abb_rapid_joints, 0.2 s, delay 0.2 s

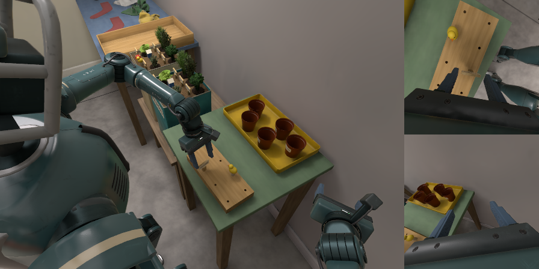R joints 87 79 -106 107 -130 15 39, 556 -342 204, 81 30 -50, 34 -94 -2, 82. L joints 77 32 -95 108 -101 66 -10, 401 35 99, 1 -28 -96, -100 -6 1, 59. Torso joints 436. Base. Camera 136 -352 770, 37 54 -75, 79 -61 -5
T_ROB_R: MoveAbsJ [86.8,78.5,-105.6,107.3,-130.1,14.9,38.9], vmax, fine, tool0;
T_ROB_R: g_MoveTo 81.7;
T_ROB_L: MoveAbsJ [76.8,32.4,-95.3,108.2,-101.5,65.7,-10.0], vmax, fine, tool0;
T_ROB_L: g_MoveTo 59.1;
Set_torso [435.6];
Set_base [0.0,0.0,0.0];

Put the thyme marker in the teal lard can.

T_ROB_R: MoveAbsJ [86.7,78.5,-105.6,107.3,-130.2,14.8,38.9], vmax, fine, tool0;
T_ROB_L: MoveAbsJ [74.6,31.8,-97.8,106.2,-104.1,62.5,-10.6], vmax, fine, tool0;
Set_base [0.1,0.1,0.0];
